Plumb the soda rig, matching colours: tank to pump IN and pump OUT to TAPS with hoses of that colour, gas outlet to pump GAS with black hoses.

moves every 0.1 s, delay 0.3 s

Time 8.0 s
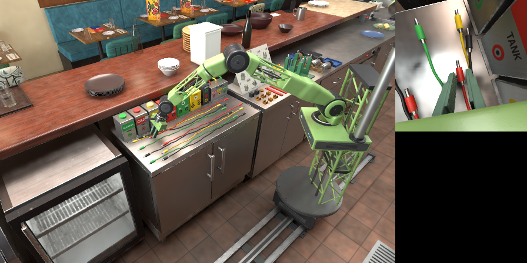C538 R429762566458590492444481580021e550639580

hold
R500505500500500499479
R500506500
R500506499
hold
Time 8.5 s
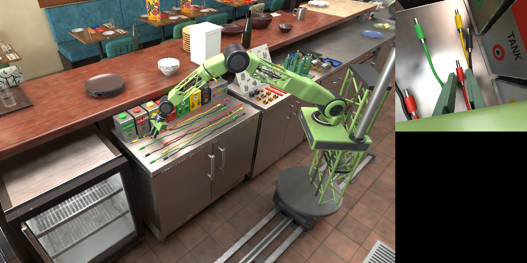C538 R429762566457590492444480580021e550639580

R500504500499500500500
hold
hold
hold
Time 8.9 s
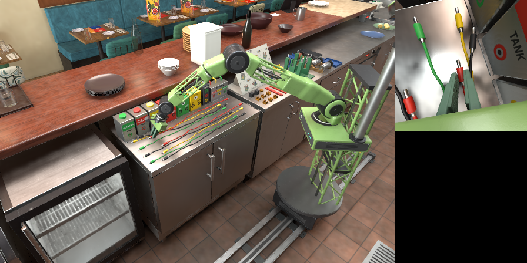C538 R429763566458590492443480580012e550640580

R503491497500501499500
R505479494499504499500
R504476494499510499500
R502483497498515499500
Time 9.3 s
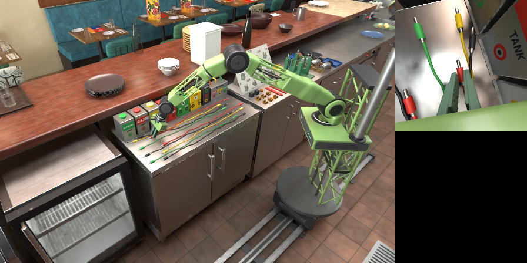C538 R429763566457590492443480580012e550640580

R499493498498518499500
R498495499498520499500
R497498500498520499500
R497498501498520499500
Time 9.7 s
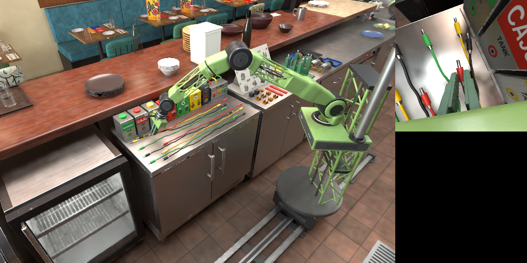C538 R430755564458591496454483587012e553635577

R498498501497520499500
R498499500497520500500
R498498500498520501500
R498498499498520500500
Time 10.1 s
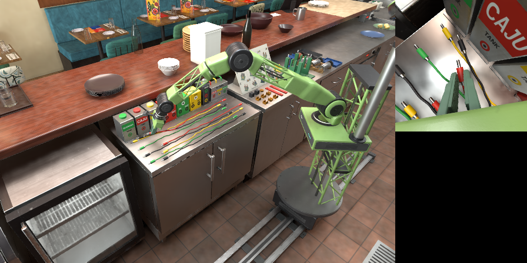C538 R429753564459591505481486597012e553636574

R498498499498519500500
R498498501498519501500
R498498501497520501500
R498498500497520501500
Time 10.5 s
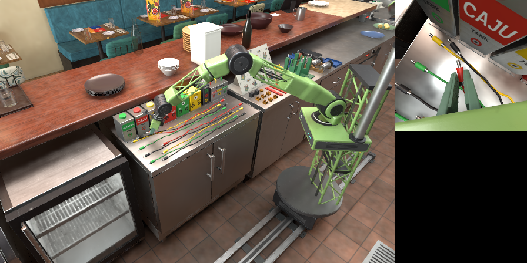C538 R428753564462592513510490599012e552638571

R498499500498520501500
R498498500498520501500
R497499500498519501500
R497499501498519501500
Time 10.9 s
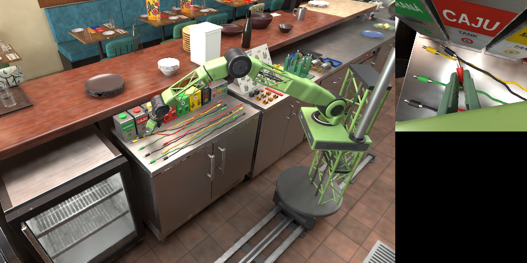C538 R427752564466592520539494592012e551641569

R495501504499518502500
R492504508499516502500
R488507512499511501500
R487508514499506500500
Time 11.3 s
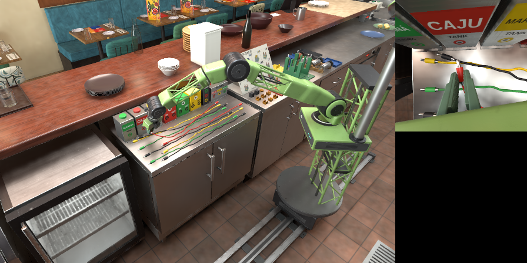C538 R426751564471592526563498577012e549646566

R492506510
hold
R500499500
hold
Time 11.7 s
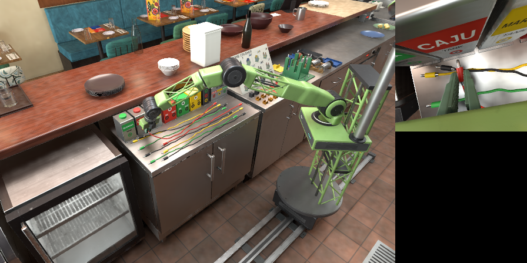C538 R422754569475592530576500565012e545655568

hold
hold
hold
hold
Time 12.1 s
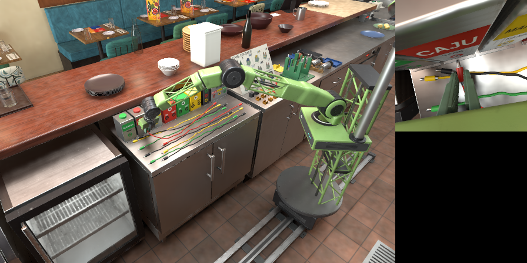C538 R421754570475592530576500565012e544655568

R498500502
R496499505
R494500507
R493499508
R493500509
R492500511501500501500
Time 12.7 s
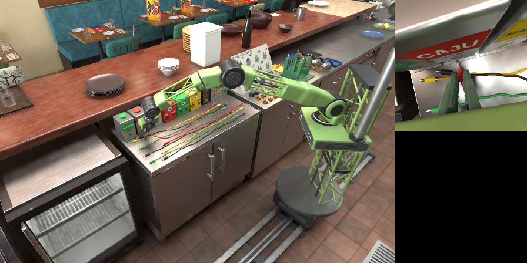C538 R420754571475592530576500565012e544656569

R490501514502500503500
R491501515
R490501516502501503500
R489501518503501503500
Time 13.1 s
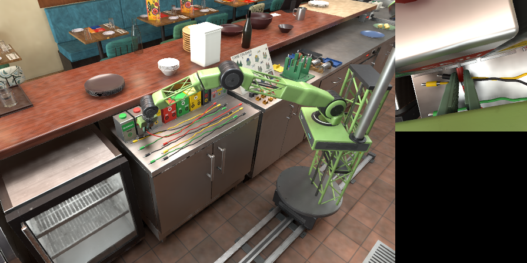C538 R418754573475592529576500565012e542659570

R490501517
R492501514503500503500
R495501508502500502500
R499500501501500500500
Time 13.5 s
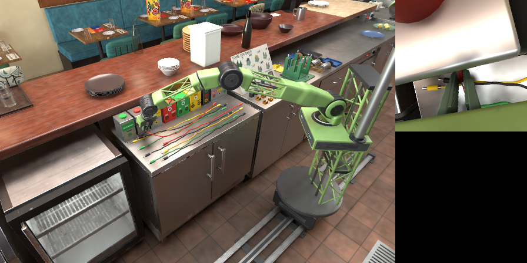C538 R417754575474592530576500565012e542660571

R501500499
R502500499501500500500
R502500500
R502500500500500499500
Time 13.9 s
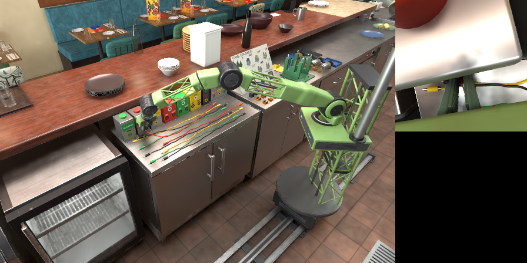C538 R417754575474592529576501565012e542660572

hold
R502500500
R502500500500500499510
R502500499500500499509
hold
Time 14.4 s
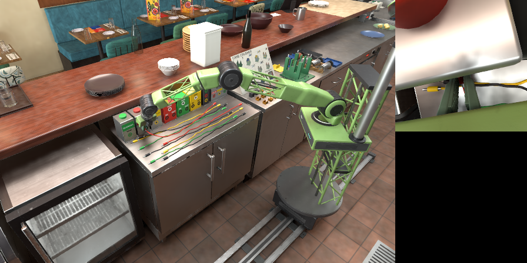C538 R417754575474592529576501565012e542660572

hold
hold
hold
R501498499
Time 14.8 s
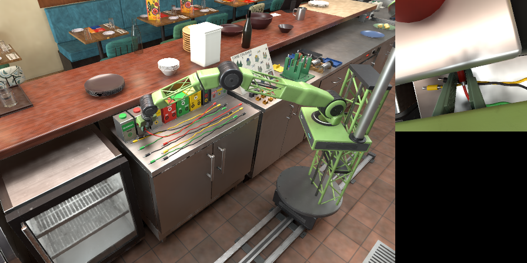C538 R417754574474592529576500565021e542660571

R505489497500501500500
R511478495500502501500
R526477502500505501500
R539484511499509501500
R546491520499512501500
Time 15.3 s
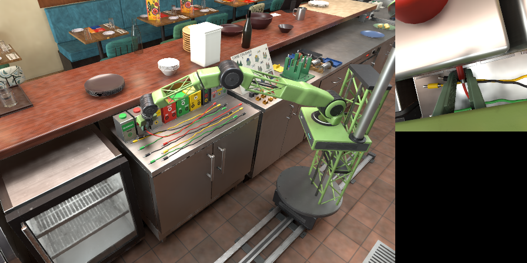C538 R418751574475592530576500565021e543658571

R548496524499513501500
R547499528499513501500
R545500531499514501500
R544501533499514501500
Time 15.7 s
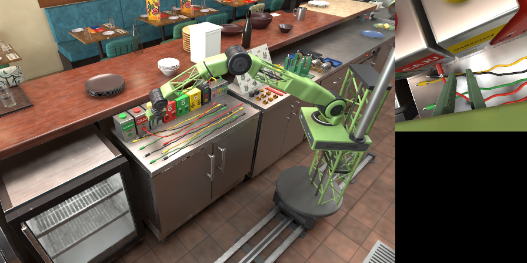C538 R435745579477592532584503554021e551639573

R543501533499514501500
R543501534499514502500
R542502535499514502500
R542502534499514501500
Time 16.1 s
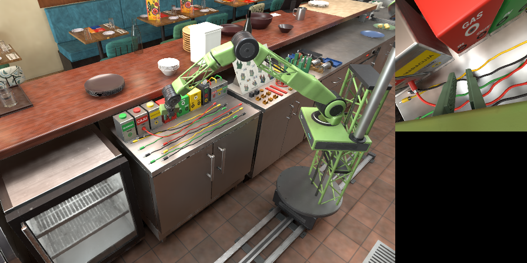C538 R454745592481592535593506536021e560623579

R542502534500514501500
R542502534500514501500
R542502534500513502500
R542502535500513502500
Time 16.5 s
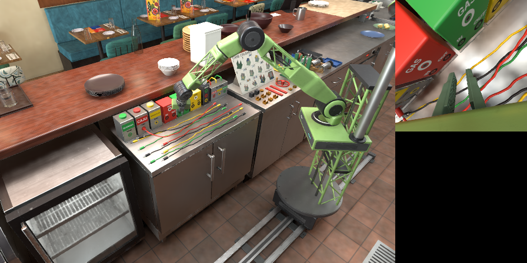C538 R472746607486592537598509516021e567613587

R543502534500514501500
R542502534500514501500
R542502534501514501500
R541502535501514502500
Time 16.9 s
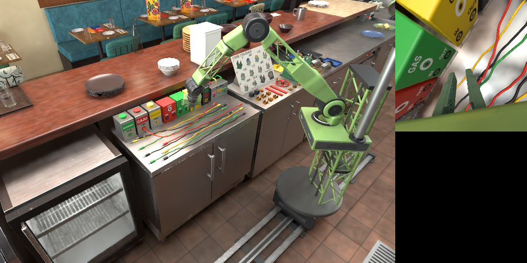C538 R490747622490591539599512497021e574605595

R540503535500514502500
R539504537500513501500
R537504539501513501500
R534506540501513501500
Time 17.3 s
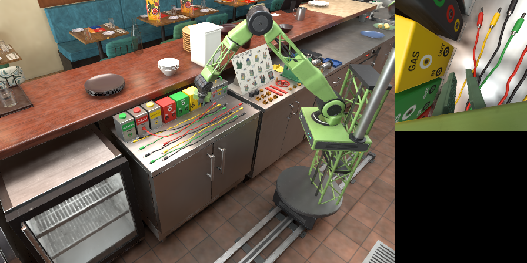C538 R508748636496591541596515476021e580599603

R531507539501513501500
R525506532501510501500
R517504522501507501500
R508502511
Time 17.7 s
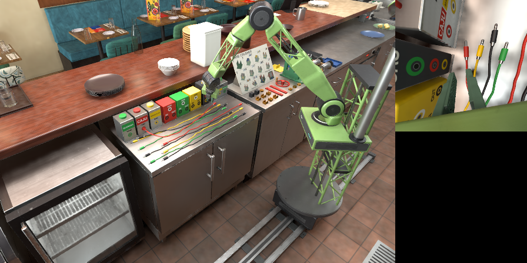C538 R523750653502591542589518458021e584596614

hold
R500500500
hold
hold
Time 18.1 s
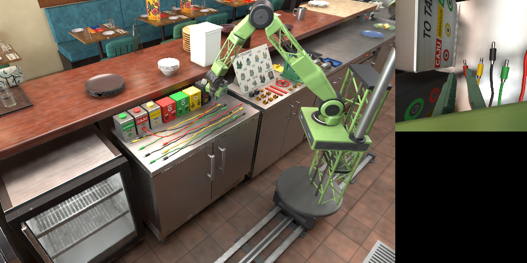C538 R529752661504590542585519451021e585596621

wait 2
R500501500500503500500
R500504500500506500500
R500512500500507500500
R500520500500506500500
R500522500
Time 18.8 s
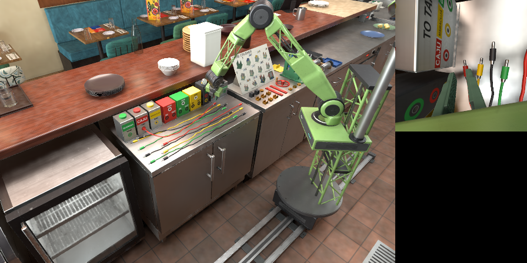C538 R529752661505590543584519450021e585596621

R500519500
R500513500
R500508500
R500503500
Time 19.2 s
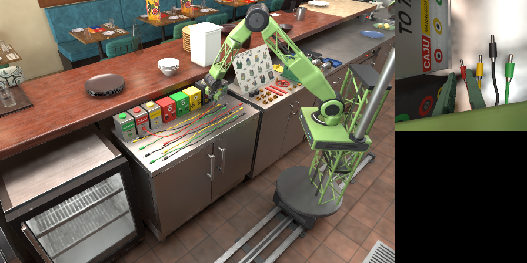C538 R529759661508590542580519443021e580601622

hold
hold
hold
R500501500500500500479
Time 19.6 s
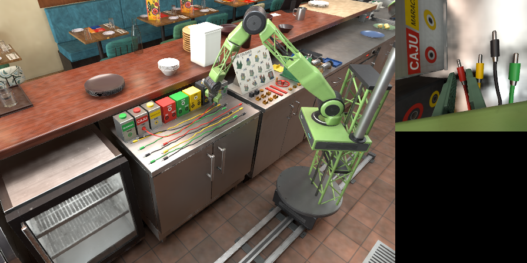C538 R529763661508590542580519443021e578604622

hold
R500501500
hold
hold
hold
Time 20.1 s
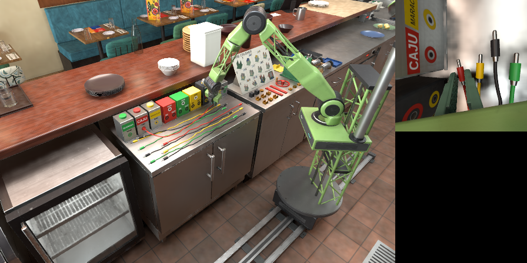C538 R529763661508590542580519443013e578604622

hold
R503488496
R506473492500499500500
R508460486500496500500
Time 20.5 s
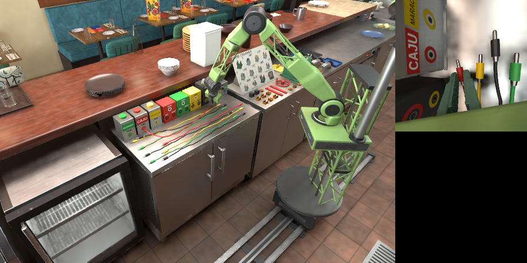C538 R529763661508590542580519443012e578604622

R508455483499494499500
R508452479499491498500
R508450476499490498500
R507451475499489498500
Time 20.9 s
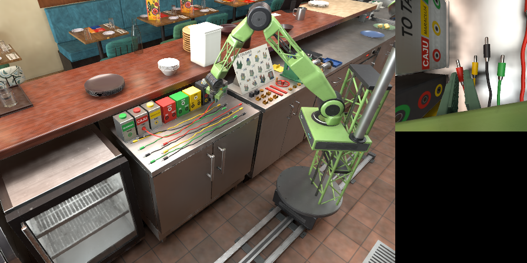C538 R531753658507590542582519445012e584596619

R506451475499488498500
R504454471499488498500
R502457466499487498500
R496465460499486498500
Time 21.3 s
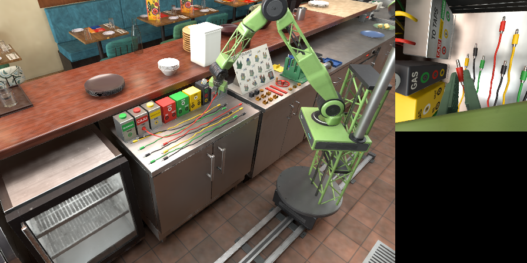C538 R535732648503591542589517458012e600582611

R491472455500486498500
R485483451500486498500
R482492448499486498500
R479502449499487498500
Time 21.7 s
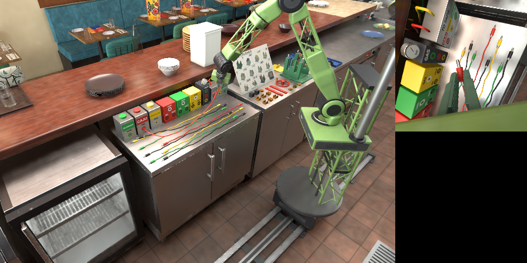C538 R535714634497591541596514476012e615571601

R477507450500488498500
R476510450500488499500
R475511451499488499500
R472514454499488498500
